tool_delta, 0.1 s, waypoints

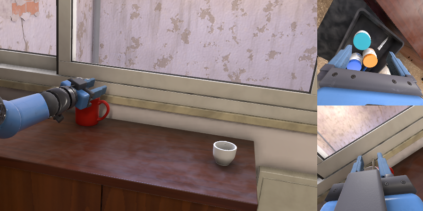R -169 355 1184, 51 -4 86, 83 29 -48, 40. L -810 298 848, 6 99 12, 94 -9 33, 94. Camera 485, 3 32 95, 100 -8 0

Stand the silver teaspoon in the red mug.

R508500486500500498540 L499500500
